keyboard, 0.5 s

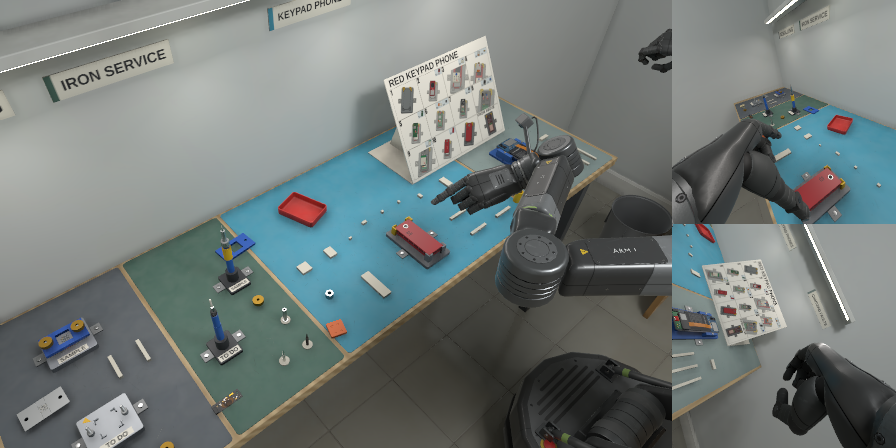R 839 654 1249, -17 83 53, -90 -35 25, 4, tips 17 33 106, 18 61 108, 6 43 74, -10 40 66, -22 39 59. L 269 738 813, -40 85 34, 87 23 44, 72, tips 15 13 123, 15 -105 124, 6 -43 74, -10 -40 66, -22 -39 59. Base. Camera 1743, 1 71 70, 100 -1 0

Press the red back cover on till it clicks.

R> a1 L> a1 f2
